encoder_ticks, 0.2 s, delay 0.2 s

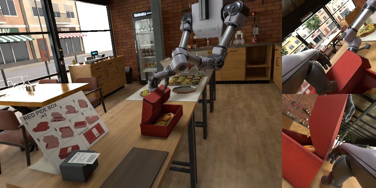R joints 23 -6 49 74 -43 -88, 581 -15 835, 30 47 -83, 62 57 54, 45, tips 15 17 124, 23 77 125, 5 77 125, -11 40 66, -27 37 59. L joints 26 -7 87 42 -85 -64, 584 70 1019, 18 -25 -95, -31 90 -30, 45, tips 15 -18 124, 23 -77 125, 5 -77 125, -14 -78 122, -35 -78 110. Torso joints 599. Base. Camera 1270 1094 1339, -46 -85 -27, -86 50 -11
2309,1979,2609,2890,1561,1048,45,15,17,124,23,77,125,5,77,125,-11,40,66,-27,37,59,2339,1972,3038,2524,1082,1325,45,15,-18,124,23,-77,125,5,-77,125,-14,-78,122,-35,-78,110,599,0,0,2048

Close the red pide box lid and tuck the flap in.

2308,1979,2612,2888,1561,1050,45,15,17,124,23,76,125,5,77,125,-11,40,66,-27,37,59,2279,2033,3047,2595,1118,1283,46,15,-16,125,23,-77,126,5,-77,126,-14,-78,122,-34,-78,110,599,0,0,2048
